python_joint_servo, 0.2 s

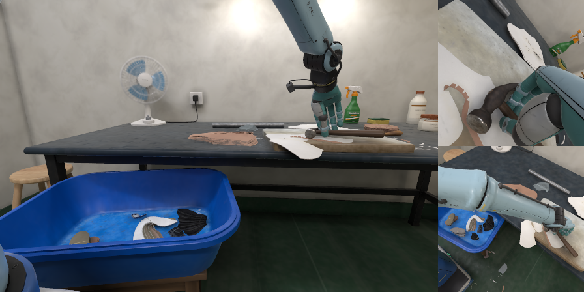R joints 44 30 24 68 19 20 -52, 885 -586 745, -7 -26 -96, 97 -24 0, 10, tips 21 46 145, 24 74 149, 5 74 148, -15 70 144, -33 72 130. Camera 155 -288 865, 97 9 -23, 9 -100 -1
arm.servo_j([0.772, 0.526, 0.412, 1.182, 0.339, 0.357, -0.901])
arm.gripper.move(0.010)
arm.move_thumb(0.021, 0.046, 0.145)
arm.move_index(0.024, 0.074, 0.149)
arm.move_middle(0.005, 0.074, 0.148)
arm.move_ring(-0.015, 0.070, 0.144)
arm.move_little(-0.033, 0.072, 0.130)

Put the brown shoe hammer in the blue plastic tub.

arm.servo_j([0.765, 0.472, 0.390, 1.209, 0.297, 0.395, -0.857])
arm.gripper.move(0.000)
arm.move_thumb(0.023, 0.078, 0.129)
arm.move_index(0.023, 0.052, 0.140)
arm.move_middle(0.006, 0.065, 0.144)
arm.move_ring(-0.014, 0.067, 0.143)
arm.move_little(-0.033, 0.073, 0.130)
